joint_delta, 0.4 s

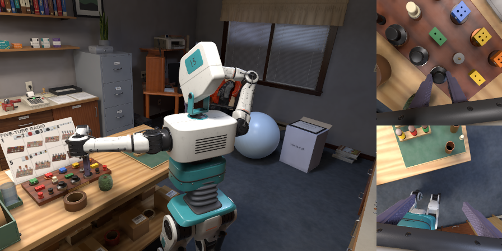R joints 148 36 -109 103 -42 98 -117, 341 -149 407, 0 0 -100, 0 -100 0, 128. L joints 83 75 -93 86 -91 80 -92, 445 493 65, 0 -1 -100, 97 -24 0, 37. Torso joints 384. Base. Camera -914 588 884, 81 -45 -37, -46 -89 5

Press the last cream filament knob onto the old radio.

R500501500502500499500500 L517503512506501529502506 B500500500
